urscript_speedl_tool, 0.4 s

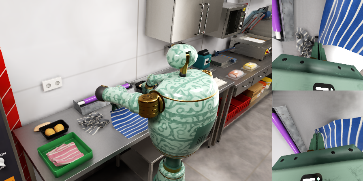R 90 962 1655, -28 91 30, 61 41 -67, 2. L -146 960 1447, -27 91 31, 61 41 -67, 2. Base. Camera 1105, 1 48 88, 100 -3 0

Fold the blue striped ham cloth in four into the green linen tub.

speedl(in_tool([0.000, 0.041, -0.027, -0.06, 0.01, 0.02]), a=5) # right
rq_move(255) # right
speedl(in_tool([0.000, 0.041, -0.028, -0.05, 0.00, 0.00]), a=5) # left
rq_move(255) # left
set_base([0.000, 0.000, 0.000])
